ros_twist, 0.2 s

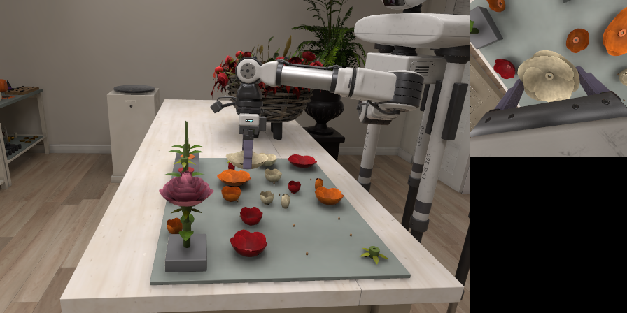R 758 174 1064, 4 15 -99, -29 -94 -15, 101. Base. Camera 1053 999 1381, -29 -90 -33, -96 29 4

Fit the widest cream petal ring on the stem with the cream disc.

twist: {linear: {x: 0.152, y: -0.150, z: 0.094}, angular: {x: 0.00, y: 0.00, z: -0.52}}
gripper: {position: 0.101}
cmd_vel: {linear: {x: 0.000, y: 0.000}, angular: {z: 0.00}}
